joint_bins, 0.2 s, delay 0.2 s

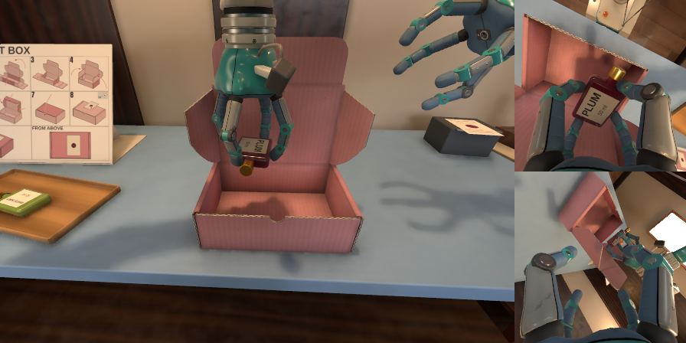R joints 52 61 -41 88 124 -70 -63, 502 -214 1081, 1 82 -58, 1 58 82, 86, tips 0 -50 123, 50 0 123, 0 49 123, -50 0 123. L joints 80 22 -68 83 80 -92 52, 458 20 987, 1 0 -100, -92 39 -1, 73, tips 0 39 122, 36 0 125, 0 -48 124, -30 0 124. Torso joints 507. Base. Head 2 31. Camera 166 2 1124, 85 2 -52, 3 -100 0

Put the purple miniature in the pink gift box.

127 128 128 128 128 128 127 174 128 128 128 128 128 128 128 128 128 128 128 128 118 121 117 115 119 143 121 119 128 128 128 128 128 128 128 128 128 128 128 128 130 128 128 128 128 128
